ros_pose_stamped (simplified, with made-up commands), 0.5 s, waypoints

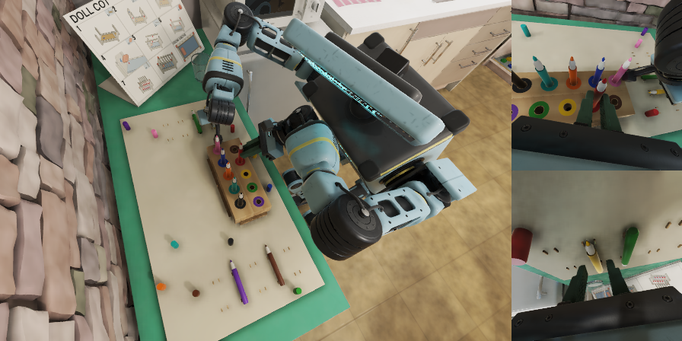R 498 -318 42, 0 -65 -76, 100 1 -1, 33. L 459 -83 112, 73 -24 -64, -30 -95 1, 13. Base. Camera 640 279 719, -27 -41 -87, -91 39 10
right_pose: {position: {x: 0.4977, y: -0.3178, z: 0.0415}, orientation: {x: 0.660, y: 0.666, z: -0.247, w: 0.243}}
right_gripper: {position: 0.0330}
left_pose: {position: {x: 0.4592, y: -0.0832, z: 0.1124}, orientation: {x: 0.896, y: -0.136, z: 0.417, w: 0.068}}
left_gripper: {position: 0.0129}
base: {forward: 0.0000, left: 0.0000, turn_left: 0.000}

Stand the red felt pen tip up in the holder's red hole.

right_pose: {position: {x: 0.4983, y: -0.3193, z: 0.0293}, orientation: {x: 0.660, y: 0.666, z: -0.247, w: 0.243}}
left_pose: {position: {x: 0.4592, y: -0.0834, z: 0.0999}, orientation: {x: 0.896, y: -0.136, z: 0.417, w: 0.069}}
left_gripper: {position: 0.0001}
base: {forward: -0.0001, left: 0.0001, turn_left: 0.000}
